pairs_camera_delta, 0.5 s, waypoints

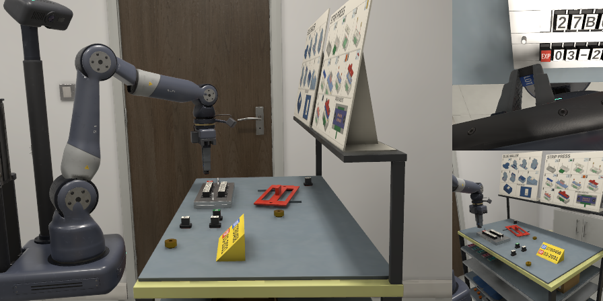R -62 50 1408, 3 99 15, 21 14 -97, 18. Base. Camera 342, -4 -99 -15

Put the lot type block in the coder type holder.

position x=+31 y=+0 z=-16 rotation rx=-1.4 ry=-41.2 rz=-6.2 grip=-8
